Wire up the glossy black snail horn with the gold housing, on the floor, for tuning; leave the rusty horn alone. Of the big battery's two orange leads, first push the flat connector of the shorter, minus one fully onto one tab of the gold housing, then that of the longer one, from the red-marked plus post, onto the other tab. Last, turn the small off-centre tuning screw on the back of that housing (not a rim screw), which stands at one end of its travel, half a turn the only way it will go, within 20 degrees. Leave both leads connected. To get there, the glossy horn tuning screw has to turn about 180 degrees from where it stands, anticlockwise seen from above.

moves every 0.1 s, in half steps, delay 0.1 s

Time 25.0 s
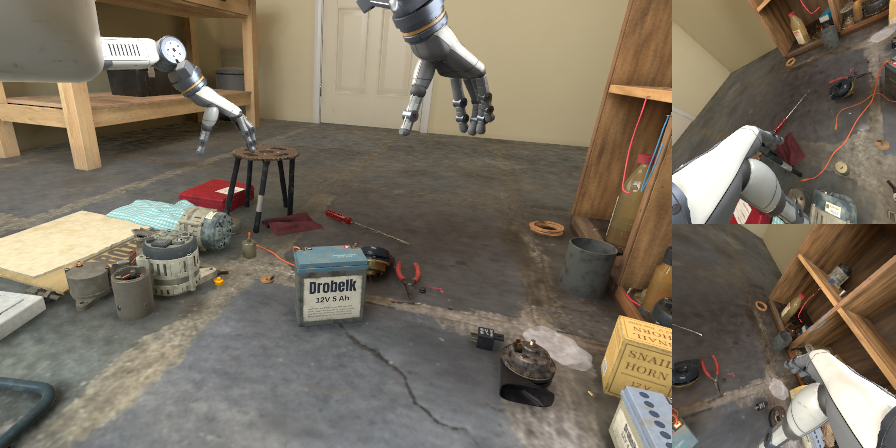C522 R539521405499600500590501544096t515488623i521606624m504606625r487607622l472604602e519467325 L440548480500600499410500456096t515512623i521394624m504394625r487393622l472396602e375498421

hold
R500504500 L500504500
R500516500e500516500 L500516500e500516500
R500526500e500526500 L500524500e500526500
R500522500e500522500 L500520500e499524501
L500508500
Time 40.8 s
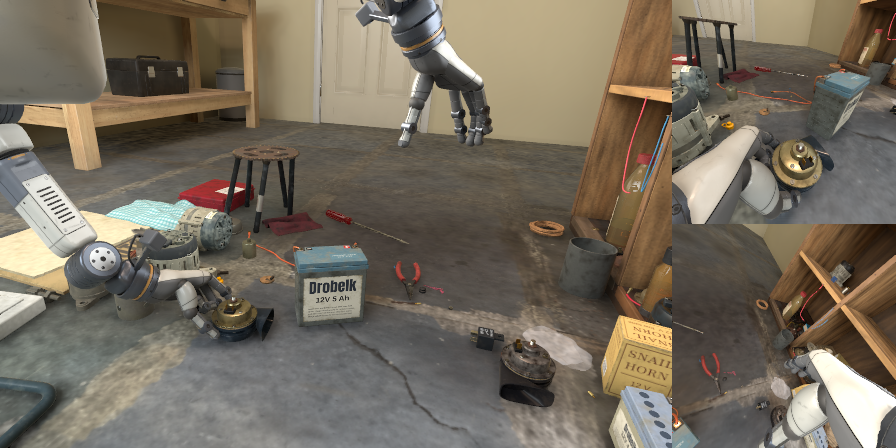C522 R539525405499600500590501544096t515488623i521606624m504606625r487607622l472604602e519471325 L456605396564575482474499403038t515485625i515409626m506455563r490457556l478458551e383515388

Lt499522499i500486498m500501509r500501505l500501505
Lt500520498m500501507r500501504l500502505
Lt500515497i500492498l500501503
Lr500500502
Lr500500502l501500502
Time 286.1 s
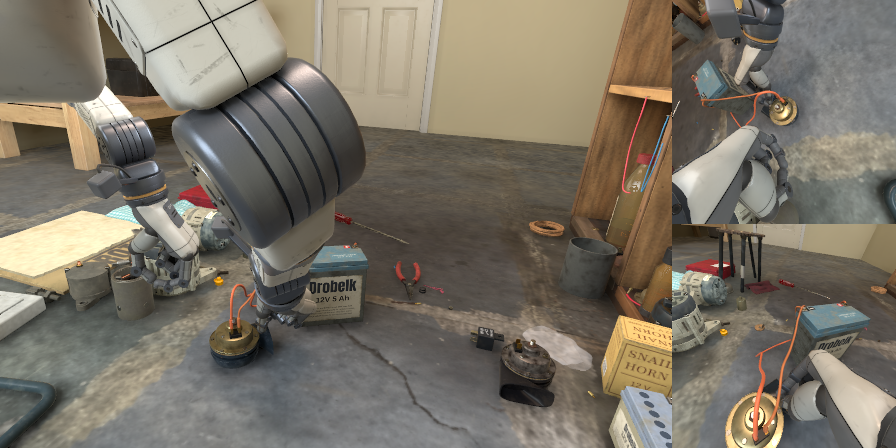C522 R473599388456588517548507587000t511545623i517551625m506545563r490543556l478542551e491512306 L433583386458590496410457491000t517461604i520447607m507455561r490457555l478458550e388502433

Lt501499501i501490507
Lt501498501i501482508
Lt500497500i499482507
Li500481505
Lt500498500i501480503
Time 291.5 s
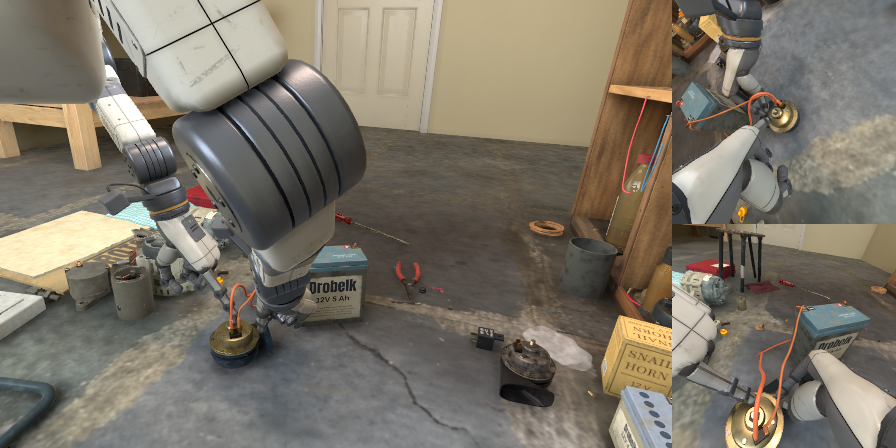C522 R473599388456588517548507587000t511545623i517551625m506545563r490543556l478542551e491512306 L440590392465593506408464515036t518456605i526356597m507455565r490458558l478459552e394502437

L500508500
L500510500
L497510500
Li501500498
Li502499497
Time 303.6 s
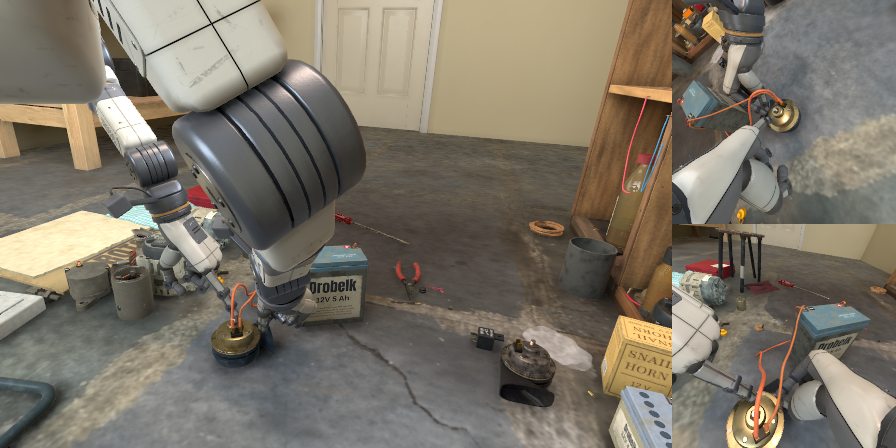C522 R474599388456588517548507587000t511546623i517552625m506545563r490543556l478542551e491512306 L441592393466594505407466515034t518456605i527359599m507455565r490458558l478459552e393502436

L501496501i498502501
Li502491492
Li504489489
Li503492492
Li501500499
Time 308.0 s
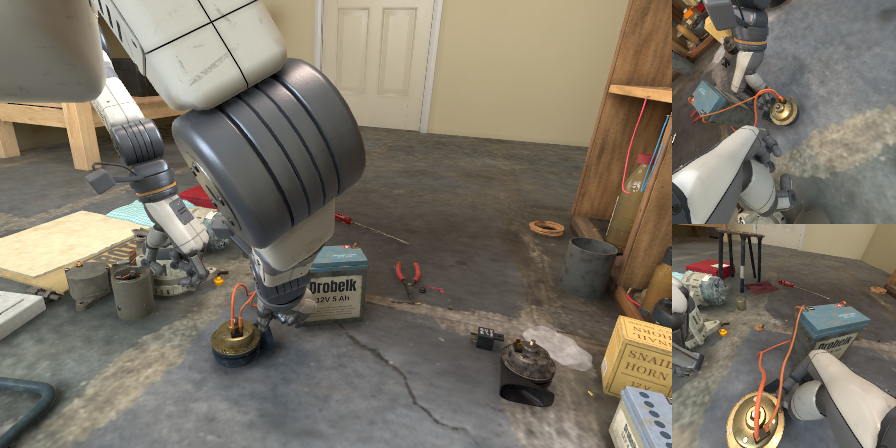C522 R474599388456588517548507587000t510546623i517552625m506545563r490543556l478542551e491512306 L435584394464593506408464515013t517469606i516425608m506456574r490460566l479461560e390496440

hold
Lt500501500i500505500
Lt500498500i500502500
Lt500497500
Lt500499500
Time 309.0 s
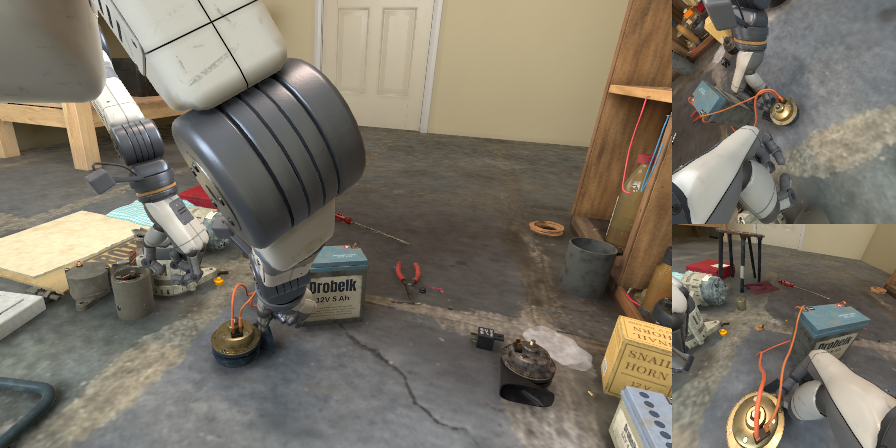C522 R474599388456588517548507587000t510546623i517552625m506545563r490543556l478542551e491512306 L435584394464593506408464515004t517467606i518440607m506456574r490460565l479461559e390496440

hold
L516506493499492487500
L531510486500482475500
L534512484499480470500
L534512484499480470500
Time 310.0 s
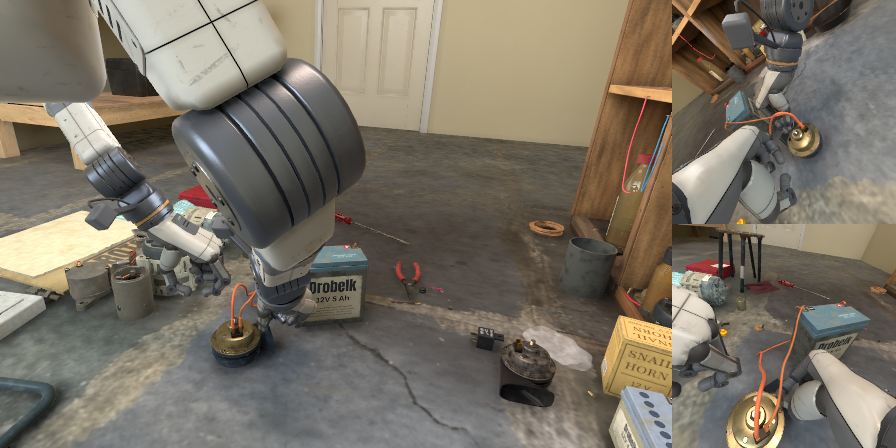C522 R474599388456588517548507587000t510546623i517552625m506545563r490543556l478542551e491512306 L450589388499600501401499489006t517468606i518438608m506456575r490460566l479461560e383505426

L545520492500472494500
L544518496500474497500
L537518498501480499500
L531516500500486500500
L524512502500492500500e523514492
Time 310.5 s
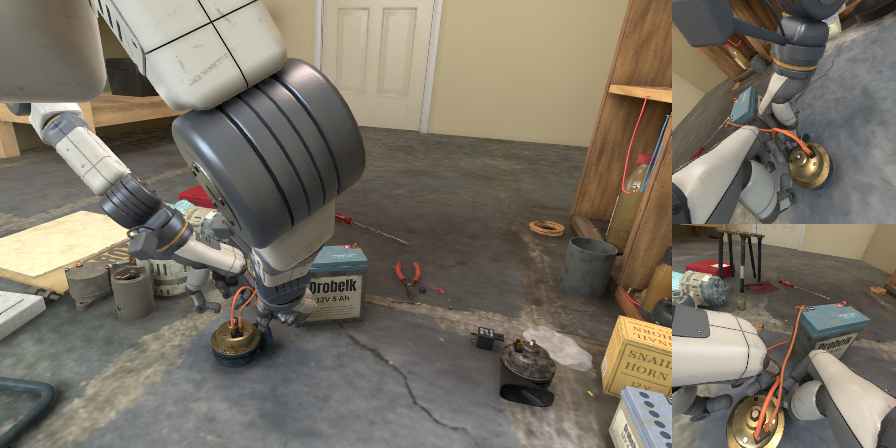C522 R474599388456588517548507587000t510546623i517552625m506545563r490543556l478542551e491512306 L462594387505600502406505466006t517468606i518438608m506456575r490460566l479461560e387514413

L514506503
L504502501
hold
hold
L500504500
L499510499
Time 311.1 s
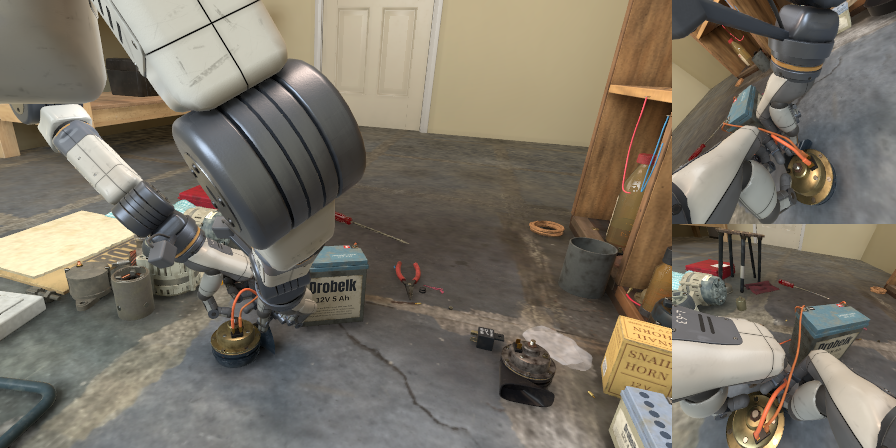C522 R474599388456588517548507587000t510546623i517552625m506545563r490543556l478542551e491512306 L465596387505600502407505463006t517468606i518438608m506456575r490460566l479461560e390515412

L500510500
L500510500
hold
hold
hold
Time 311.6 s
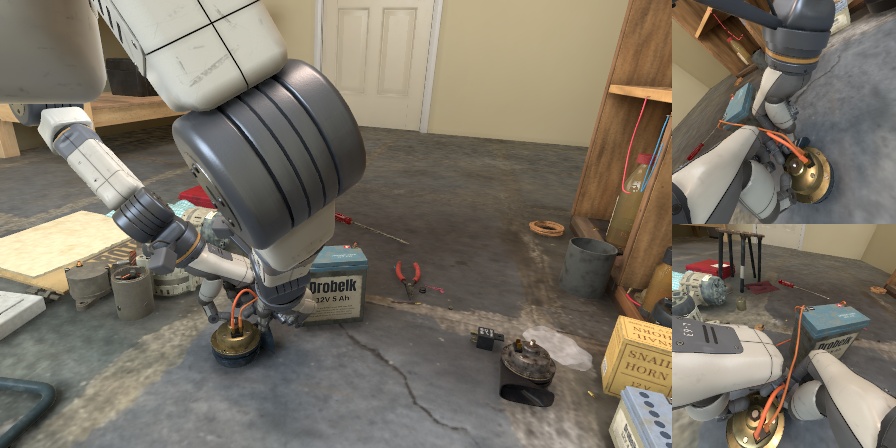C522 R474599388456588517548507587000t510546623i517552625m506545563r490543556l478542551e491512306 L465598387505600502407505463006t517468606i518438608m506456575r490460566l479461560e391516411

Lt500495500i500505500
hold
Li501505500
Li501505500
Li501505500
Lt500504500i500505500
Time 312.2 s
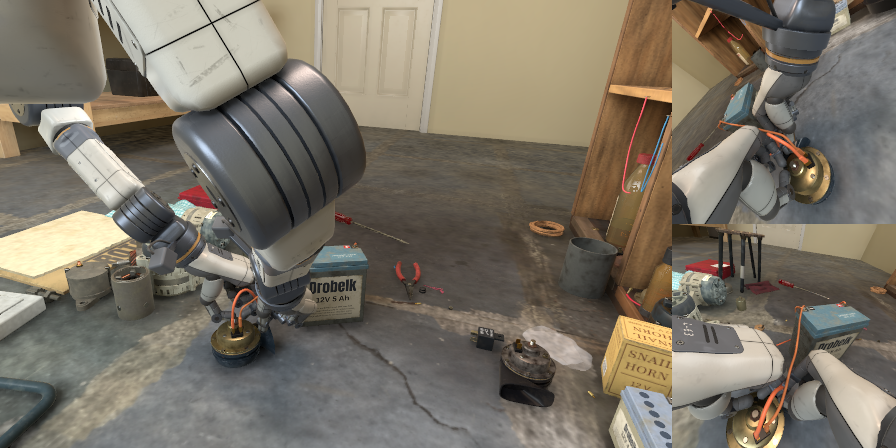C522 R474599388456588517548507587000t510546623i517552625m506545563r490543556l478542551e491512306 L465598387505600502407505463000t517463606i519444608m506456575r490460566l479461560e391516411

Lt500501499i500503498m500500499
Lt501497498i501505497m500500497r500500498l500500498
Lr500500497l501500497
Lm500500497r500500497
Lt500497499i501505497m500500497r500500497l501499497
Lt500496499i501506497m500500497r500500497
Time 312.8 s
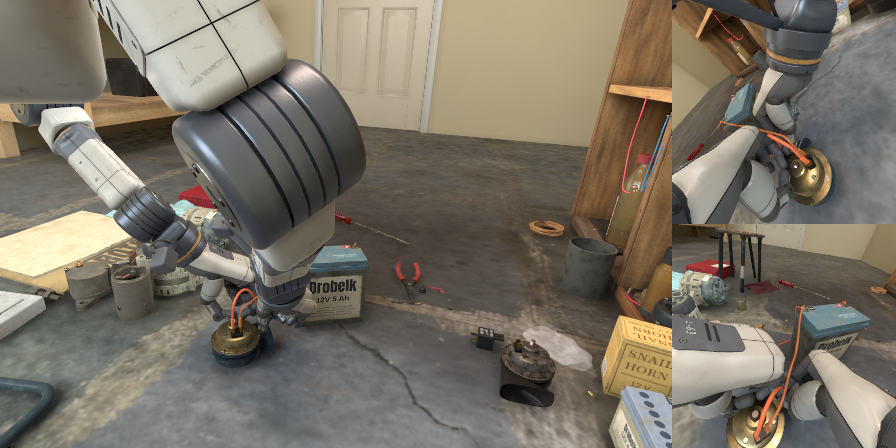C522 R474599388456588517548507587000t510546623i517552625m506545563r490543556l478542551e491512306 L465598387505600502407505463000t518462605i519446608m506456572r490460563l479461557e391516411

Lt500495498i501507496m500500497l500500498
Lm500500497r500500497l500500498
Lt501494497i501508495r500499498l500499498
Lt501493497i502509495
Lt501492496
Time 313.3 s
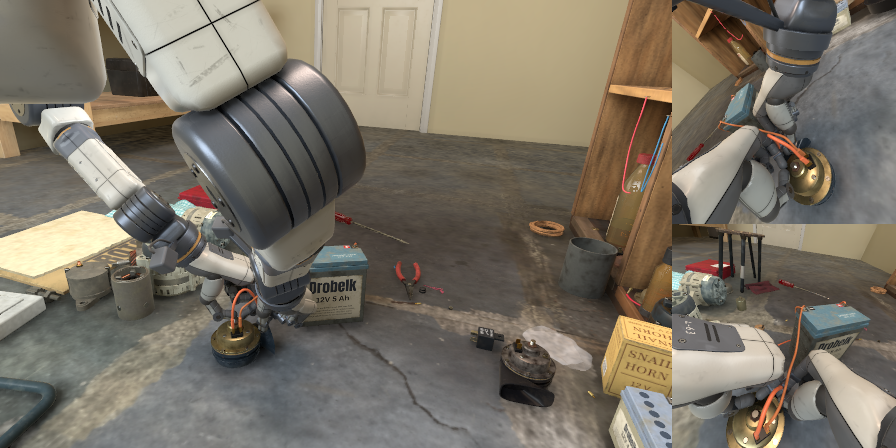C522 R473599388456588517548507587000t510546623i517552625m506545563r490543556l478542551e491512306 L465598387505600502407505463000t517462605i519446608m506456567r490459559l479460554e391516411

Li502510494
hold
Lt502490495i499512493r499499500
hold
L497502500501504501500t503489494i503513492m500499499r500499499
L497504500501518501500
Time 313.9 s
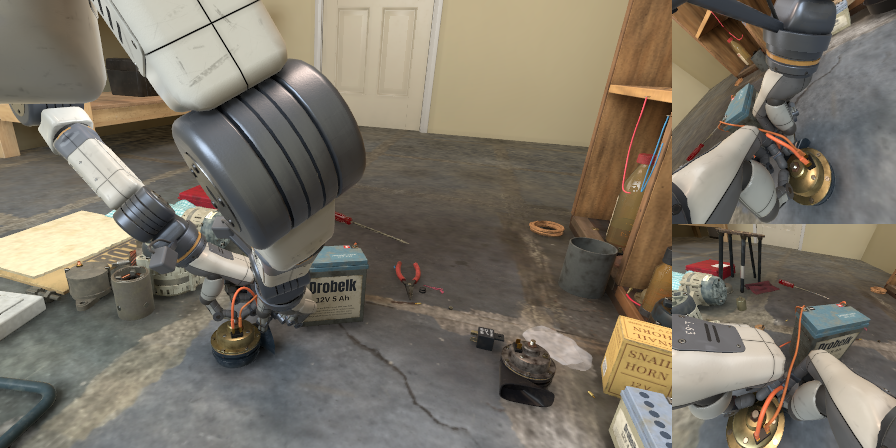C522 R473599388456588517548507587000t510546623i517552625m506545563r490543556l478542551e491512306 L465598387505600502407505463000t517462606i519446609m506456567r490459559l479459553e391516411

L497504500499528501500t502487493i503514491m500499498l500500499
L497504500499532501500
L497504500500532500500t502486492i503515490r499499498
L497504500500532500500
L497506500501534501500t502485491i504516489m500500499l500499499
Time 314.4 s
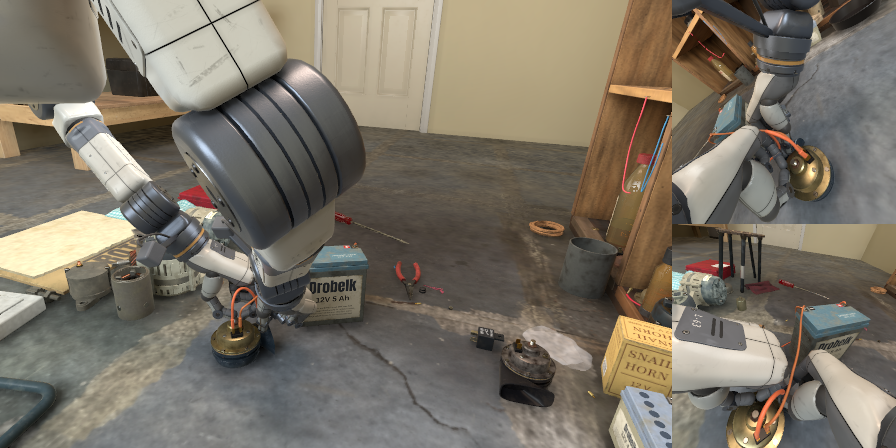C522 R473599388456588517548507587000t510546623i517552625m506545563r490543556l478542551e491512306 L466598387505600500401505485000t518462606i519446609m506455564r490458558l478459552e392514418

L496506499500534503500
L496506499499532501500
L496506499500532500500
L496506499501528501500
L496506499500516503500
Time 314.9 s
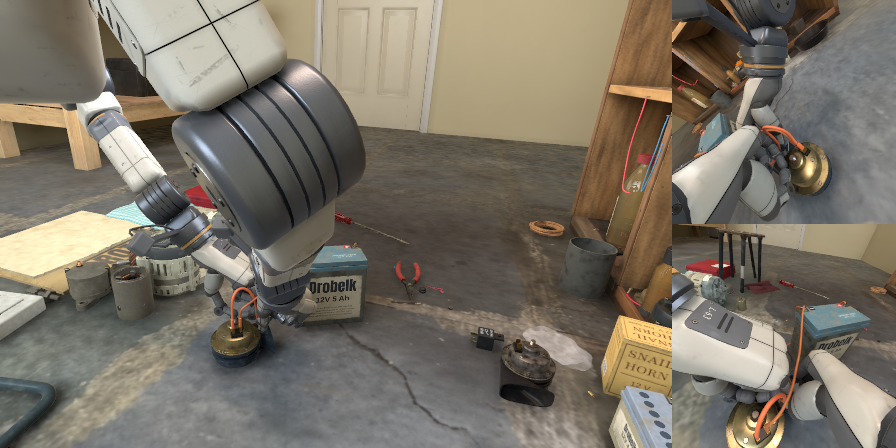C522 R473599388456588517548507587000t510546623i517552625m506545563r490543556l478542551e491512306 L466598387506600499401506516000t519462606i519446609m506455564r489457557l478458551e397511427

hold
hold
Lm500500499r500500499l500500499
Lt500488493i503513491m500500501r500500501l501501501
Lt499497497i501503496m500501505r500502504l500501501
Lt499504500i500494498m500501509r500502508l501503506
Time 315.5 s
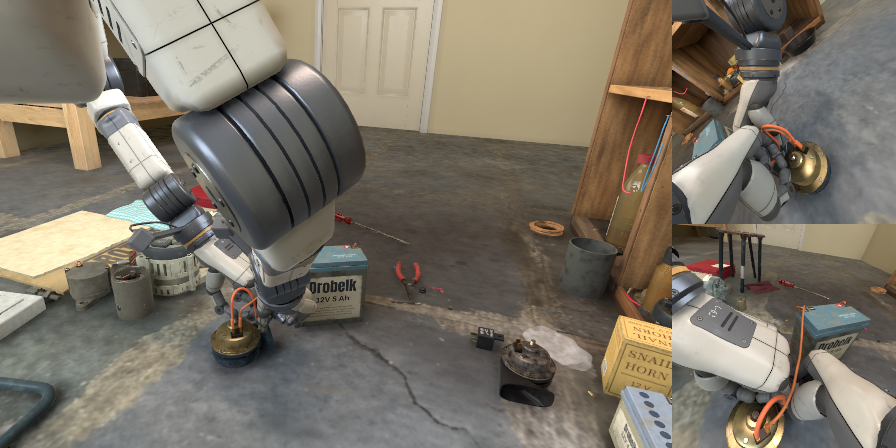C522 R473599388456588517548507587000t510546623i517552625m506545563r490543556l478542551e491512306 L466598387505600498403505522000t519462606i519446609m506455564r490457557l478459552e399510429

Lt499506501i499493499m500501505r500501505l501502507
Lt499507501i499493500m500500502r500500502
Lt500504501i499494501m500500502r500500502
L501500499t500501500i499495501
Ll500500501
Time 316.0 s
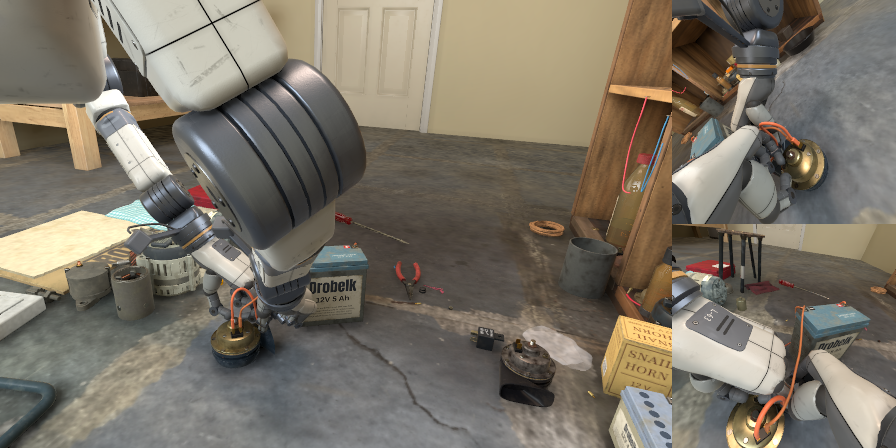C522 R473599388456588517548507587000t510546623i517552625m506545563r490543556l478542551e491512306 L465598387504600499403504522005t518468606i518440607m506457571r490459564l479461559e398510429

Li499496502m500500502r500500502
Lm500500502
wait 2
L504494499
L504488499500498500500i500498501
L506486497501488499500
L504488499501476499500
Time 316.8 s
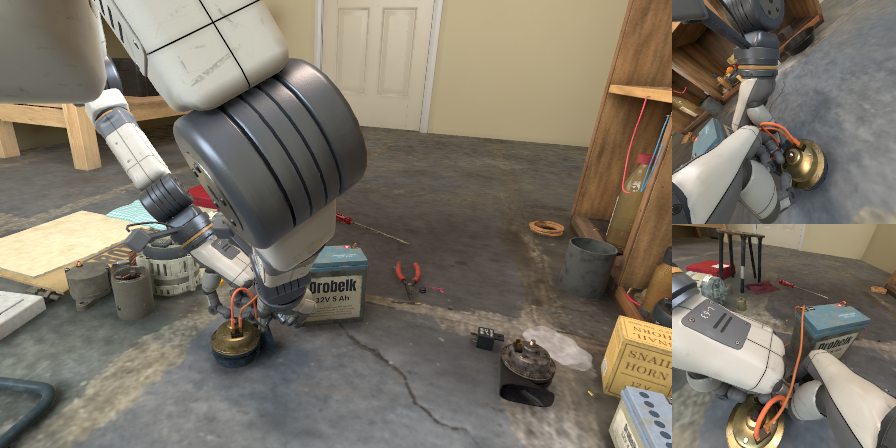C522 R473599388455588517548507587000t510546623i517552625m506545563r490543556l478542551e492512306 L465597387504600499402504522005t518467606i518438608m507457574r490459566l478461560e398509430

L503494500500468500500e482510476
L501498501500468500500
L500500500500468500500i500501500
L500500500500468500500
L500500500501468499500i500502499
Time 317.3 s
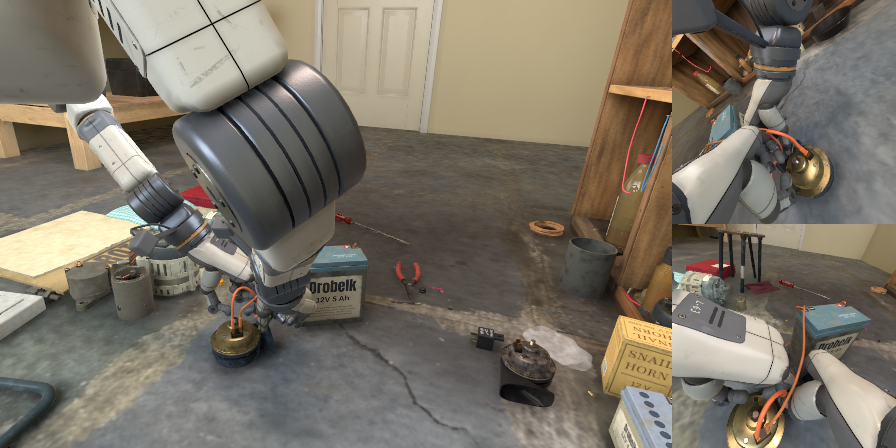C522 R473599388456588517548507587000t510546623i517552625m506545563r490543556l478542551e491512306 L465596387505600500400505495006t518467606i518437609m507457574r490459566l478461560e393512422

L499500501501468499500
L499500499500468500500
L499500499500470500500
L499502499500482500500
hold
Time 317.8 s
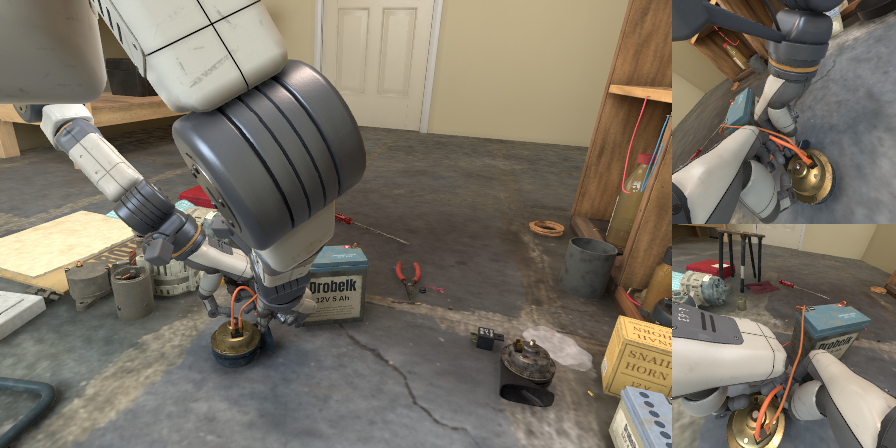C522 R473599388456588517548507587000t510546623i517552625m506545563r490543556l478542551e491512306 L465596387505600502407505465005t518467606i518438608m507457574r490459566l478461560e390515412

hold
L500500500
L500500500500502500500
L500506500500512500500
L501510501500522500500
L500512503500520500500
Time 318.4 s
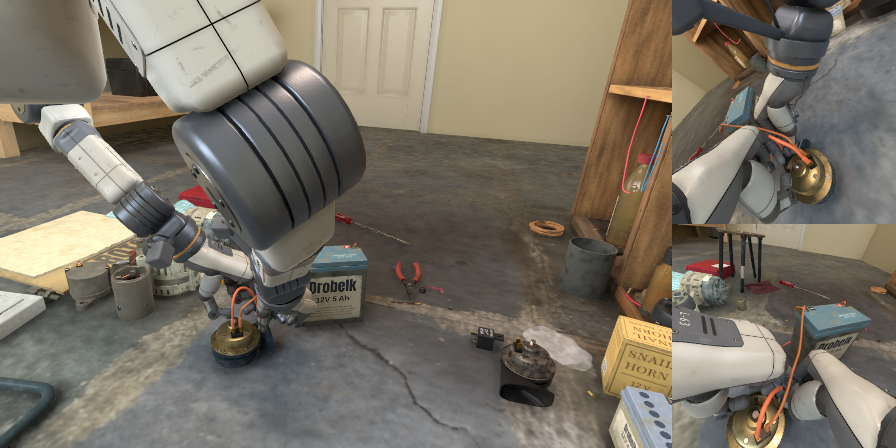C522 R473599388456588517548507587000t510546623i517552625m506545563r490543556l478542551e491512306 L465597387505600502405505468005t518467606i518438608m507457574r490459566l478461560e390515412

L500510500500512500500
L499506499
hold
L500502500
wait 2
L500502500
L500504500
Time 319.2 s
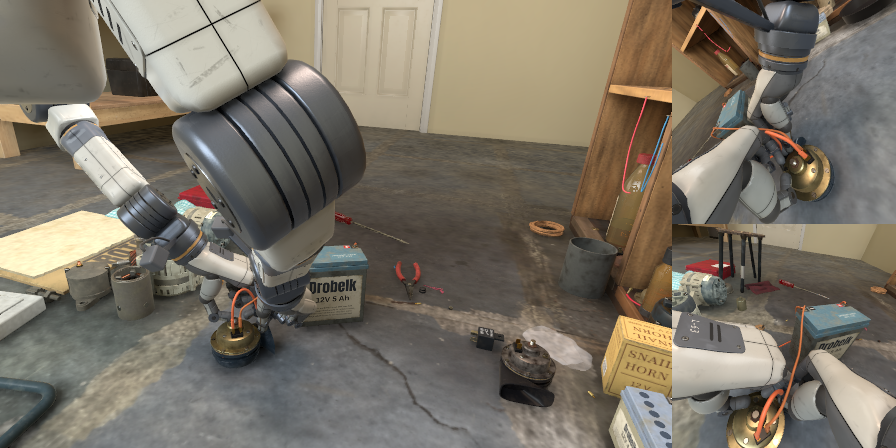C522 R473599388456588517548507587000t510546623i517552625m506545563r490543556l478542551e491512306 L465598387505600501403505476005t518467606i518438608m507457574r490459566l478461560e391515415

L500504500
hold
Li500501500
hold
hold
L500504500
L500506500t500500501
L500508500
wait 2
L500504500t500500502
L499502499e506500506
Le506500506
hold
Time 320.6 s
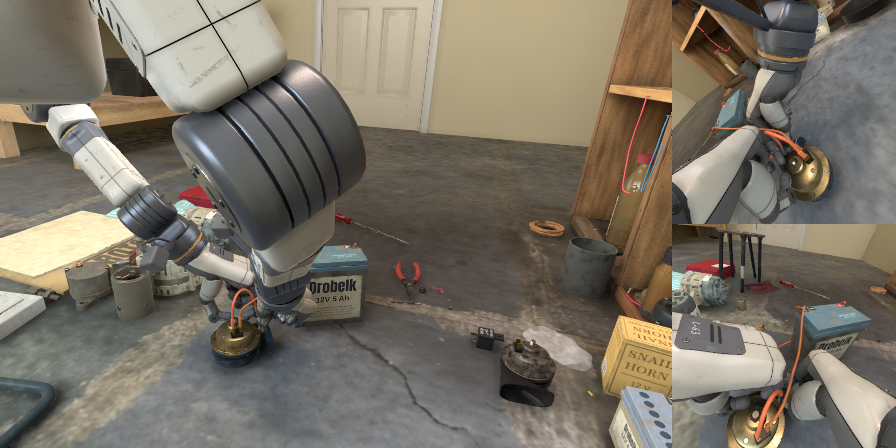C522 R473599388456588517548507587000t510546623i517552625m506545563r490543556l478542551e491512306 L465599387505600501403505476004t517467606i518439608m507457574r490459566l478461560e392515415

hold
Lt501496500i501505500
hold
Li501505500
Li500505500
Lt500498500i500505500
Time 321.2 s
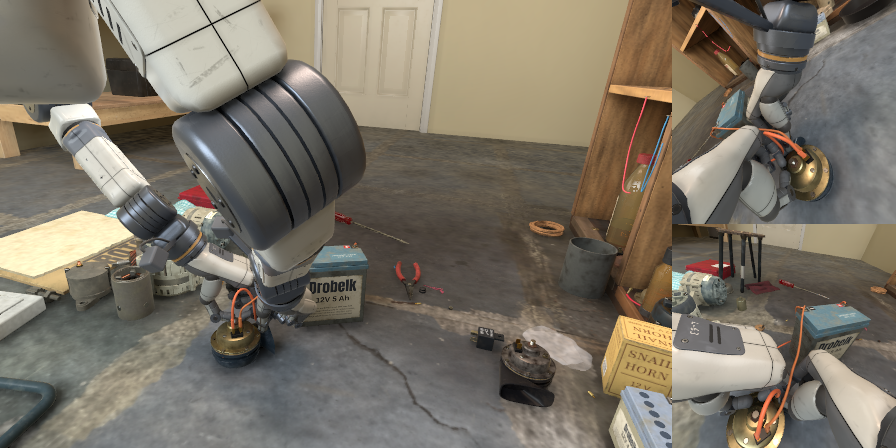C522 R473599388456588517548507587000t510546623i517552625m506545563r490543556l478542551e491512306 L465599387505600501403505476000t518464606i519443608m507457574r490459566l478461560e392515415

Lt500503500i500501500
Lt500499499i501503498m500500499r500500499l501500499
L497504500t500497498i501504497m500500497r500500497l501500498
Lt500496498l501500497
Lm500500497r500500497
Lt500498499i500504499m500500497r500500497l500500497
Lm500500497
Lm500500497r500499498l500499498
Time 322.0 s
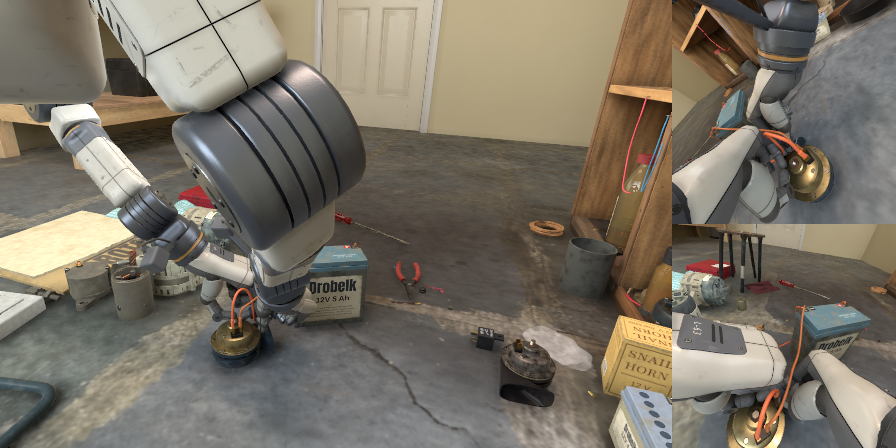C522 R473599388456588517548507587000t510546623i517552625m506545563r490543556l478542551e491512306 L465599387505600501403505475000t517462605i519446607m507456570r490459562l479461556e392515415

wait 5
L499500499
hold
hold
L499500499
L499498499
hold
hold
L499498499t501497499i501504498
L499496499
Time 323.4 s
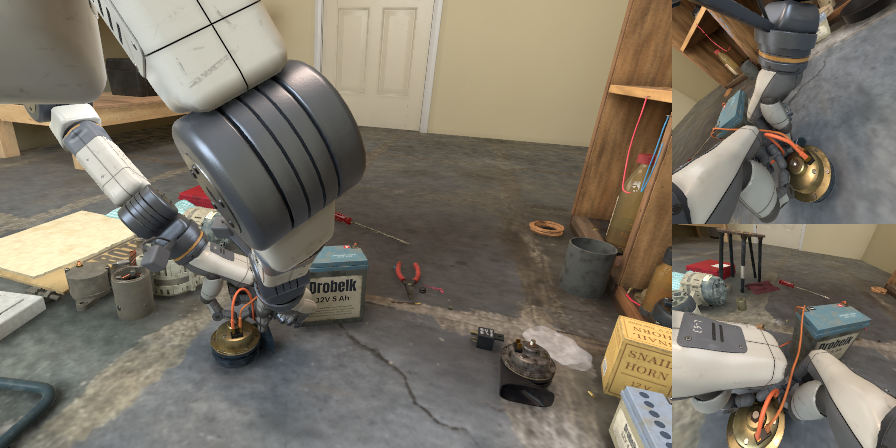C522 R473599388456588517548507587000t510546623i517552625m506545563r490543556l478542551e491512306 L465598387505600501403505475000t518462606i519447608m507456567r490459560l479460554e392515415

hold
hold
L499502499
L499506499
L499506499
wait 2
Lt500496499i500505498m500500501l500500501
Lm500500502r500500501
Lm500500503r500500502l500500502
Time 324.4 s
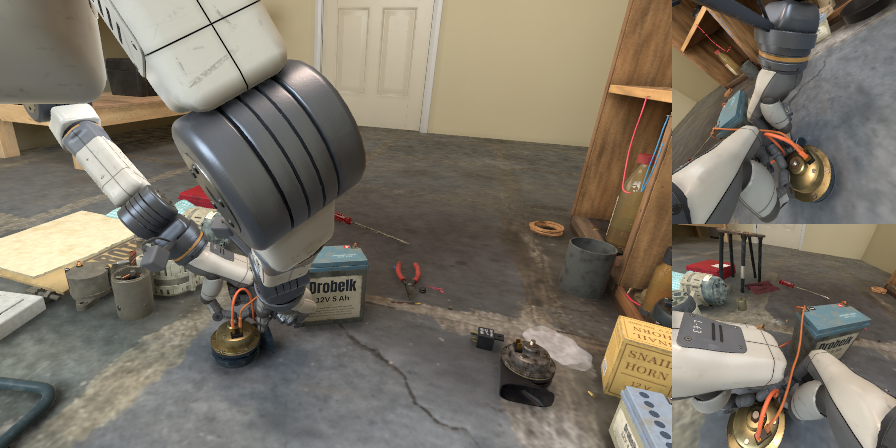C522 R473599388456588517548507587000t510546623i517552625m506545563r490543556l478542551e491512306 L465598387505600501403505476000t517462606i519447607m507457568r490459561l478460555e392515415

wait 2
L499506499499506501500
L499506499499510501500r500501501
L497506500501512501500
L497506500501512501500
L499506499500512500500
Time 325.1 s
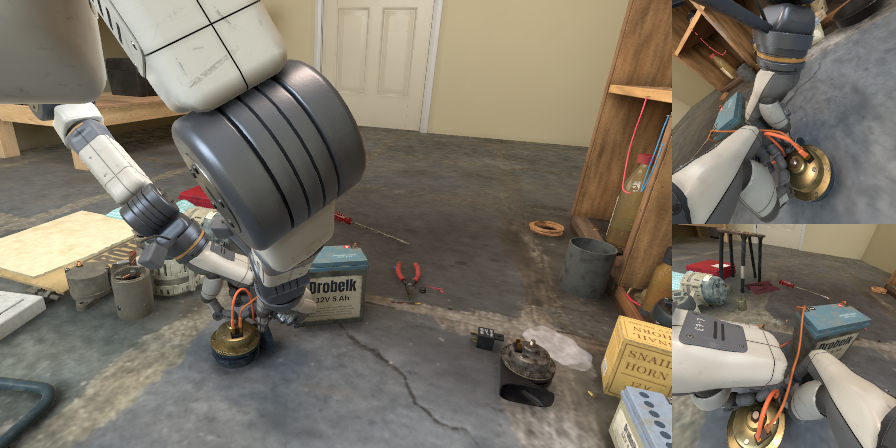C522 R473599388456588517548507587000t510546623i517552625m506545563r490543556l478542551e491512306 L465598387505600501402505481000t517462606i519447607m507457570r490459563l478460557e392514417

L499506499500512500500
L496506499500512500500
L496506499500512500500
L497506500500512503500
L497506500500512503500
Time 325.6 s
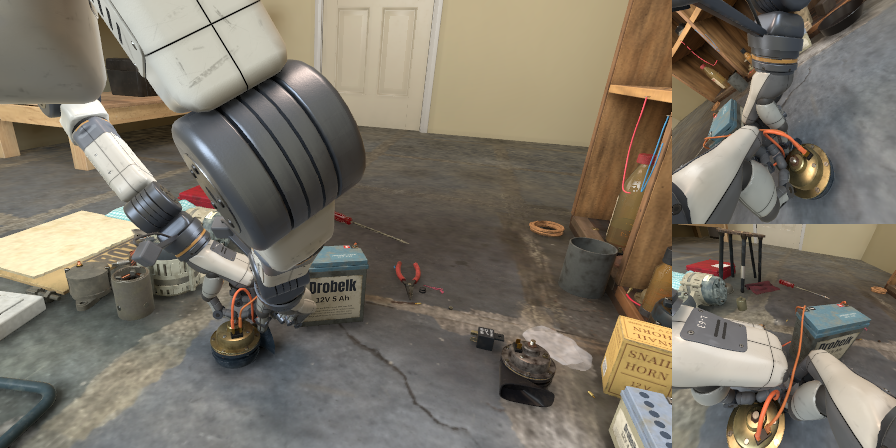C522 R473599388456588517548507587000t510546623i517552625m506545563r490543556l478542551e491512306 L466598387506600500400506492000t517462606i519447607m507457570r490460563l478460557e393513420

L496506499500512500500
L496506499500512500500
hold
hold
L496506499501506501500
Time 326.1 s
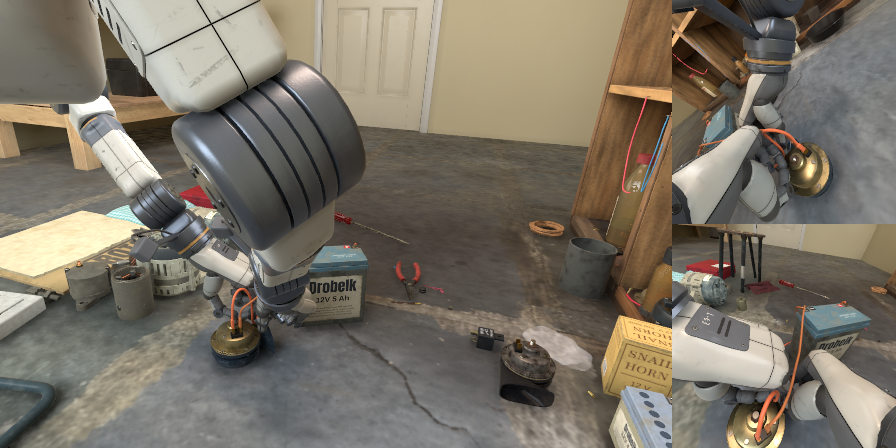C522 R473599388456588517548507587000t510546623i517552625m506545563r490543556l478542551e491512306 L466598387505600499400505501000t518462606i519447607m507457570r490460563l478460557e395512423

L496506499501510501500
L496506499500512500500
L496506499500512500500
L496506499500512503500
L496506499500512503500
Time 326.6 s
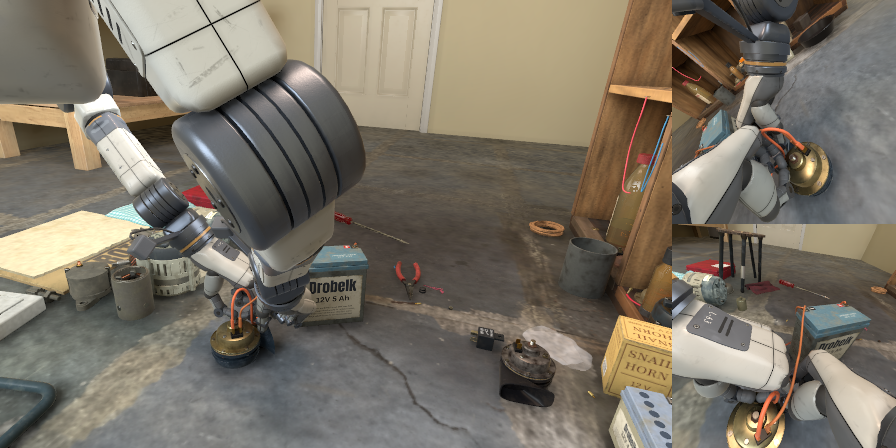C522 R473599388456588517548507587000t510546623i517552625m506545563r490543556l478542551e491512306 L466598387506600499401506509000t518462606i519447607m507457570r490460563l478460557e396512425

L496506499500514500500
L496506499500512500500
L494506500500512500500
L494506500501512501500
L496506499501512501500
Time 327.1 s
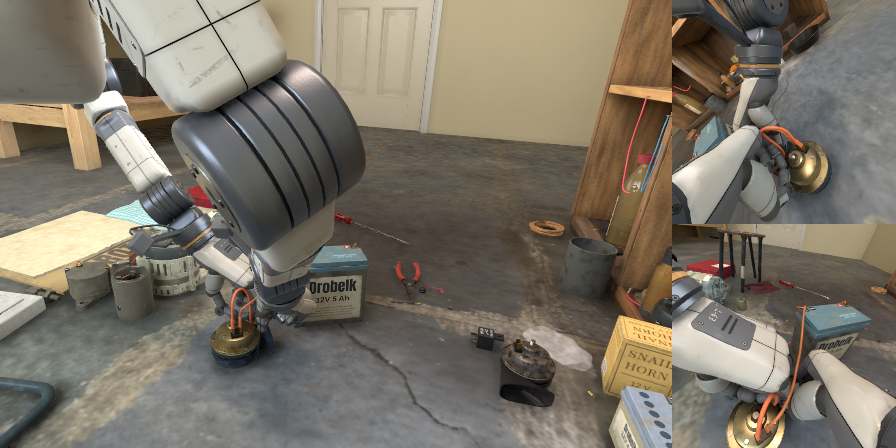C522 R473599388456588517548507587000t510546623i517552625m506545563r490543556l478542551e491512306 L466598387506600499402506520000t518462606i519447607m507457570r490460563l478460557e398510429

L496506499499512501500
L494506500499508501500
hold
L494506497
hold
Lm500500501
Lt500500499i500501499m500500502r500500501l501501501
Lt500503500i499496500r500500502l501501502
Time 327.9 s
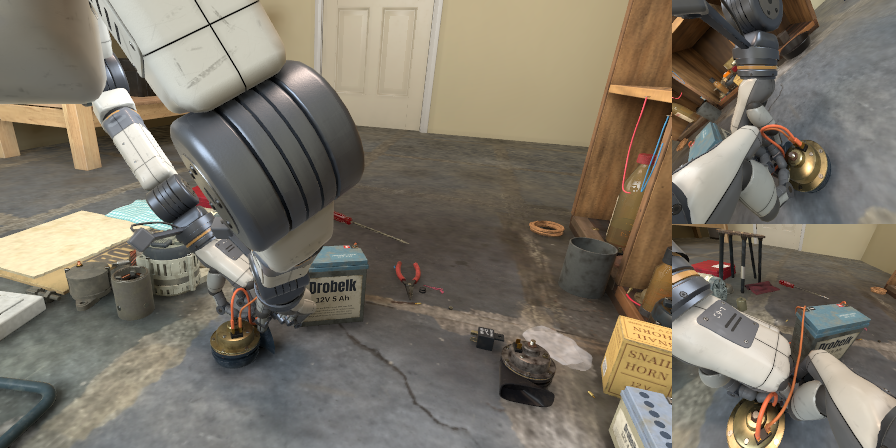C522 R473599388456588518548507587000t510546623i517552625m506545563r490543556l478542551e491512306 L466598387505600498404506527000t517461606i519447607m507457570r490460563l478460557e400509431

Lt500506501i499492501m499500502l501501503
Li499492501m499500502r500500502l500500502
Li499493501m500500502
hold
Lt500503501i499495501m500500501
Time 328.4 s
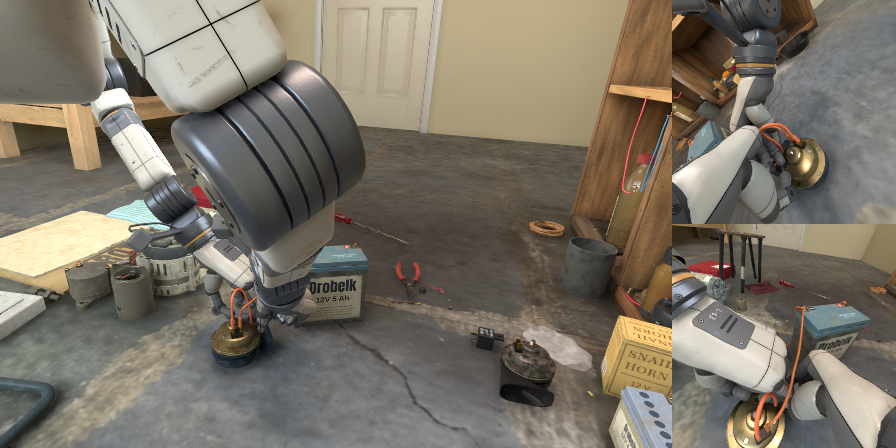C522 R473599388455588518548507587000t510546623i517552625m506545563r490543556l478542551e491512306 L465599387505600498404505527002t517465606i518441607m506457574r490460566l479461559e400509431

hold
Li499495502
hold
Lt500499500
hold
Li499495503
L504496496
L503490494501500501500
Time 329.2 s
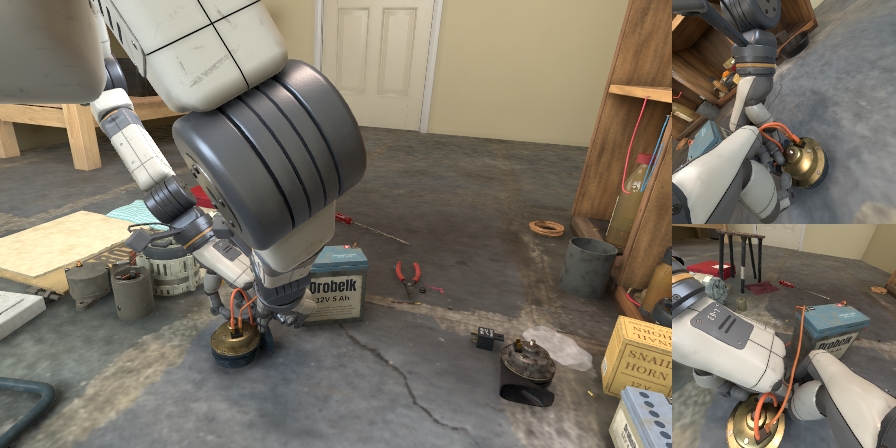C522 R473599388455588518548507587000t510546623i517552625m506545563r490543556l478542551e491512306 L465599387505600498404505527004t517467607i518439607m506457574r490460566l479461559e400509431

L504484496501488499500
L504480496501474499500
L503486497500466500500i500499500
L503496500500464500500i500501500e482512470
L500500500500466500500
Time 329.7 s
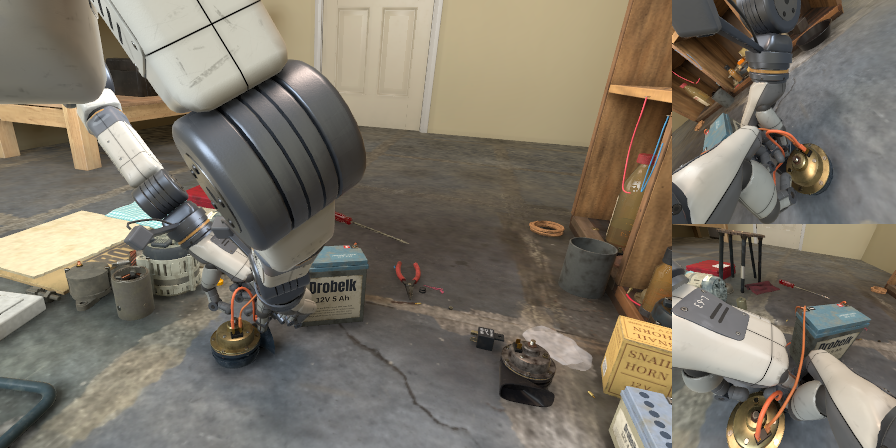C522 R473599388456588517548507587000t510546623i517552625m506545563r490543556l478542551e491512306 L465595387505600499400505507006t517467607i517435609m506457574r490460566l479461559e396510428

L500500500500466500500i500502499
L500500500501466499500i500503499
L500502500501466499500
L499502499500466500500i500502499
L499500499500468500500
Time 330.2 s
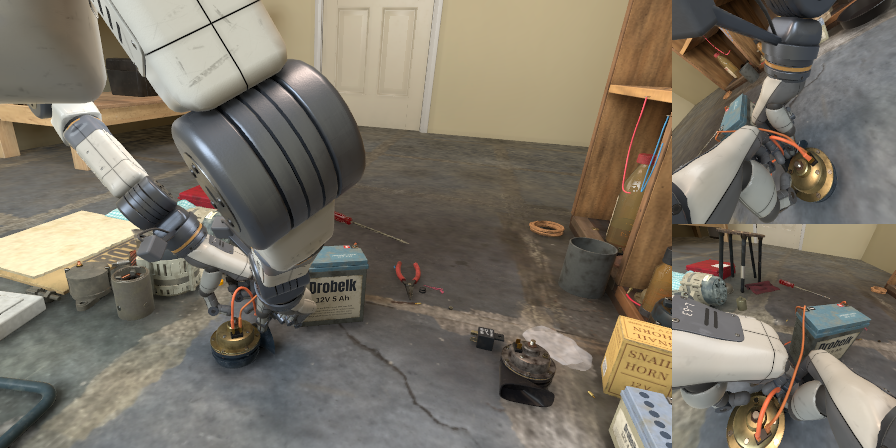C522 R473599388456588517548507587000t510546623i517552625m506545563r490543556l478542551e491512306 L465595387505600501403505474005t517467607i518438609m506457574r490460566l479461559e391514418

L499500499500480500500i500501499
hold
hold
Lt500496500i501505500
hold
Li500505500
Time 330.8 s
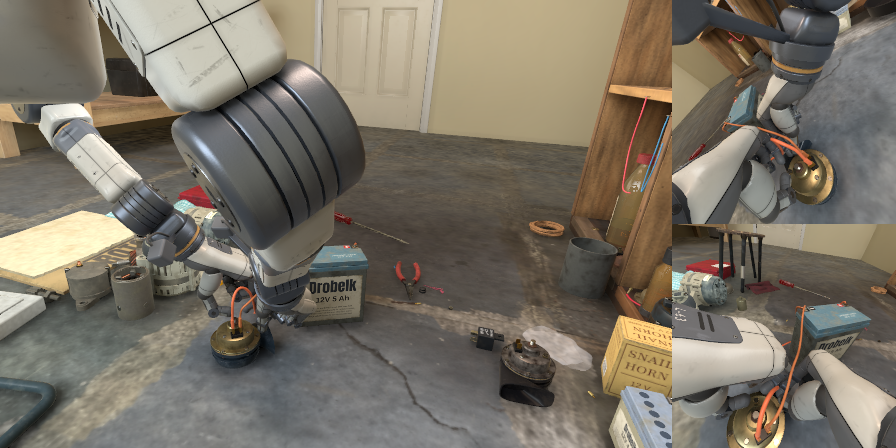C522 R473599388456588517548507587000t510546623i517552625m506545563r490543556l478542551e491512306 L465595387505600502407505463003t517466607i518439608m506457574r490460566l479461559e390515412

Lt500498500i500505500
Li500505500
Lt500498500i501505500
Lt500498500i501505499
Lt500496500i501505499
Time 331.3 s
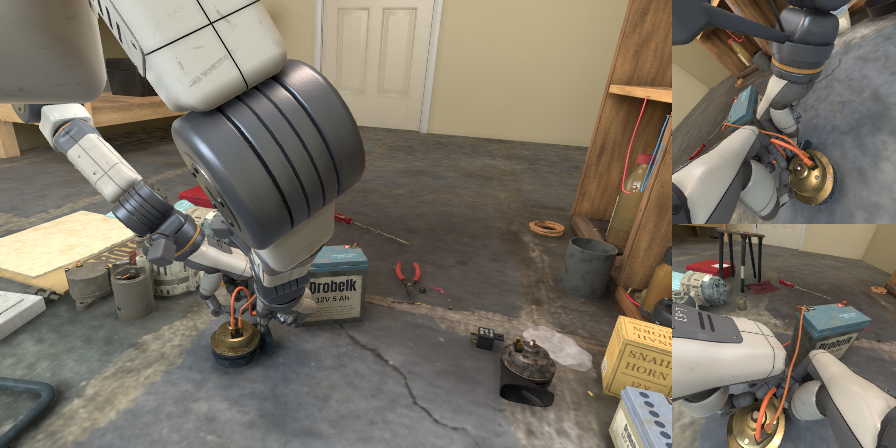C522 R473599388456588517548507587000t510546623i517552625m506545563r490543556l478542551e491512306 L465595387505600502407505463000t517462607i519447608m506457574r490460566l479461559e390515412

Lt500495499i501505498
Lt500495499
Lt500495499i500503498
Lt500494499
hold
Lt501494499
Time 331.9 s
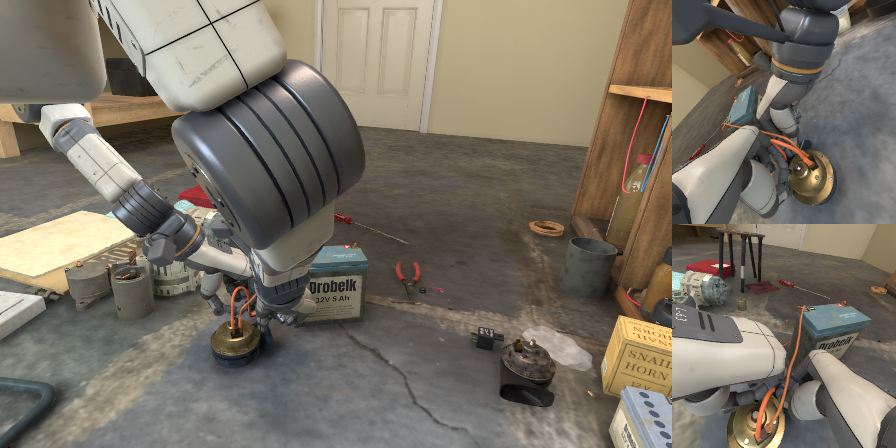C522 R473599388456588517548507587000t510546623i517552625m506545563r490543556l478542551e491512306 L465595387505600502407505463000t516459608i519448609m506457574r490460566l479461559e390515412

Lt501497497m500500499
Lt501495496i501506496m500500498r500500498l500500498
Lt502490493i502510493m500500497r500500497
Lt503484490i503514490m500500497r500500497l501500497
Lt504483489i504515489m500500497r500500497
Lt503483489m500500497r500500497l501499497
Lm500500497r500500497
Lm500500497r500500497l500500498
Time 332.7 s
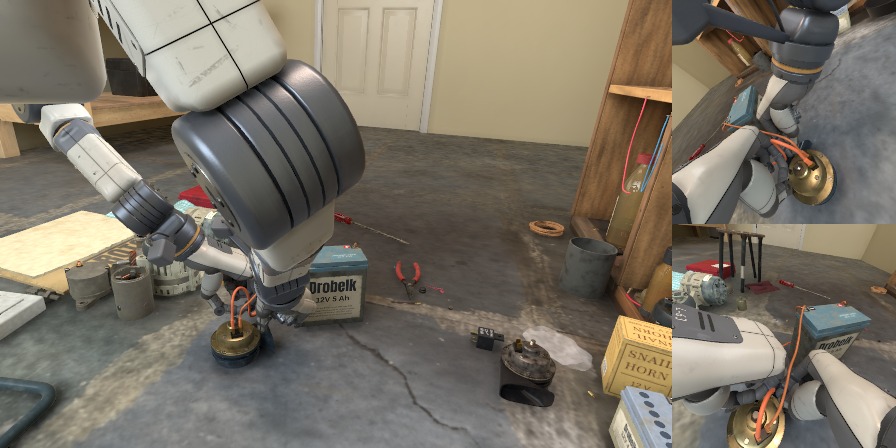C522 R473599388456588517548507587000t510546623i517552625m506545563r490543556l478542551e491512306 L465595387505600502407505463000t516458607i519449608m506456569r490460561l479460555e390515412

Lm500500497r500499497l500500498
Lm500500497l500500498
Lt505479485i505519485m500500497r500499498l500499498
Lt506474479i506523479
Lt506474478i506524478m500499498r499499499l500499499
Lr499499499l500499499
Lm500499499
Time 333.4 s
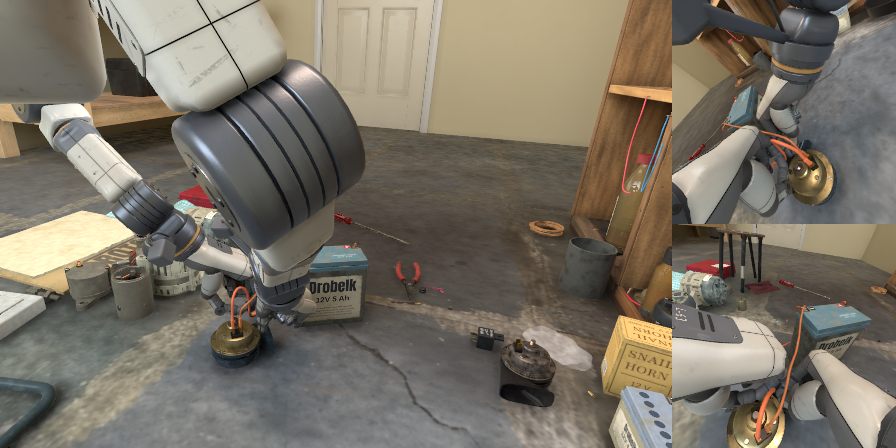C522 R473599388456588517548507587000t510546623i517552625m506545563r490543556l478542551e491512306 L465595387505600502407505463000t517457607i519449608m506456563r490458557l478459552e390515412

Lr500499499
Lr500499499
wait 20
Rt506516493
Rt507517493
hold
hold
hold
hold
hold
hold
hold
hold
hold
hold
hold
hold
hold
hold
hold
hold
hold
hold
hold
L503492506500490503500
L507482510497482506500
L507478510496480507500
L504480510497482506500e506502497
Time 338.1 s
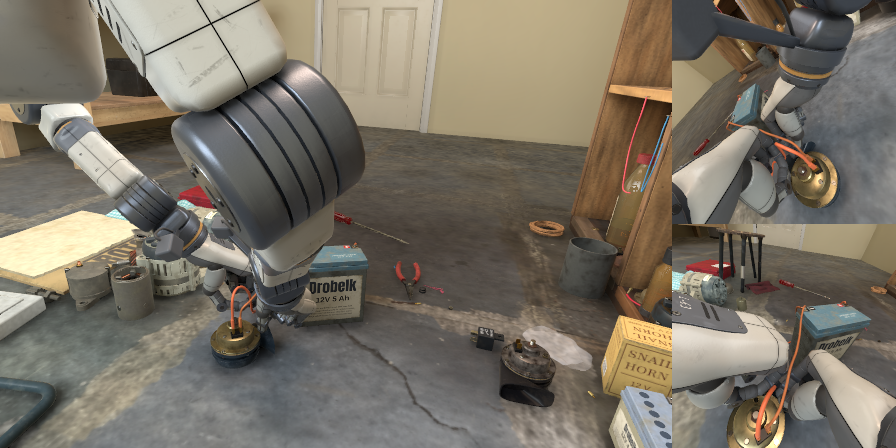C522 R473599388456588517548507587000t510546622i517552625m506545563r490543556l478542551e491512306 L466593388503600501410503457000t517457607i519449608m506455563r490457556l478458551e390515412

L503490506499488504500e506502500
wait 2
L500500500
Li506523480
Lt510475485i502513493m500501504
Lt523465483i498483512m499500530r500505510l500500502
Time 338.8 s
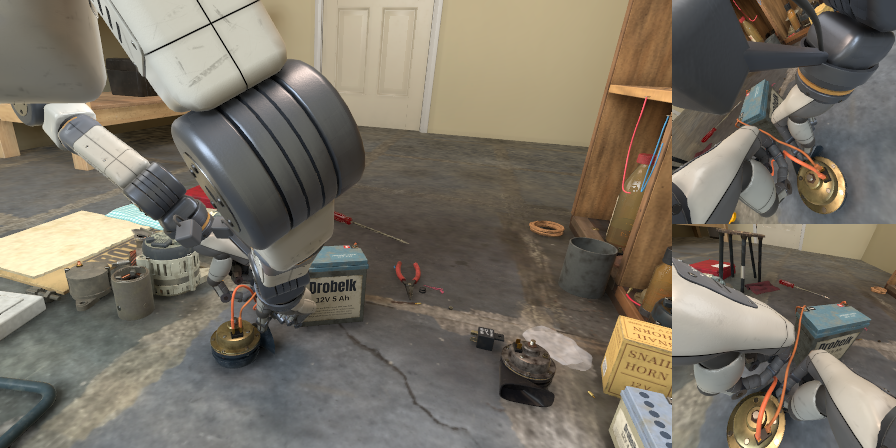C522 R473599388456588517548507587000t510546622i517552625m506545563r490543556l478542551e491512306 L466591389500600499414499449000t517457607i519449608m506455563r490457556l478458551e391516411

Lt532457480i500439510m497466559r499494546l501502525
Lt534452473i504416489m497409547r494449564l492478550
Lt520467477i507431478m499393509r491400536l483433542
Lt506476480i508465479r494402497l479421514
Lt500485485m501476487l483444489
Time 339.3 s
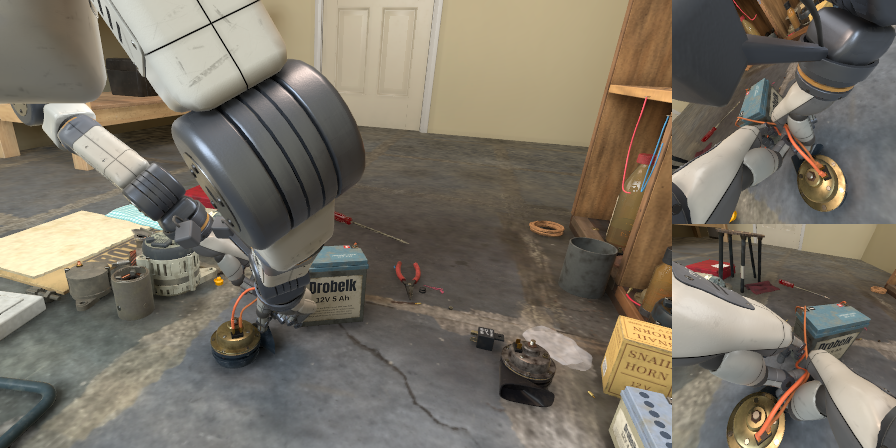C522 R473599388455588517548507587000t510546623i517552625m506545563r490543556l478542551e491512306 L465591389499600500414499449022t555411589i522370608m503378623r485413622l472439601e391516411

Lt498493492i500505505m500499499r500483486l495480487
Lt496506502i494534523m499535518r501517512l499500499
Lt489522507i492567527m500583506r504569518l507535513
Lt476536505i495580516m502594472r507597486l517570497
Rt507516494 Lt467546495i499555503m503565453r506579452l518569471
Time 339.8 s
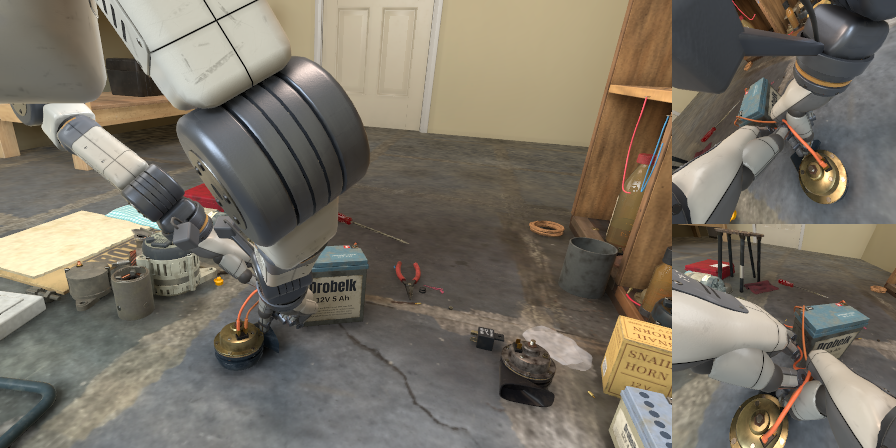C522 R474599388455588517548508587000t510547622i517552625m506545563r490543556l478542551e492512306 L466591389499600500414499449004t555409586i518391623m503390625r484382616l459392597e391516411

Lt475534493i500526497m502525463r504536453l507542457
Lt485518495i500506498m501505486r501506478l504512470
Lt493506497i500503499m500502493r500501493l504501489
Rt507515493 Lt497502499i501504499r500500495l502500496
Ri504482492
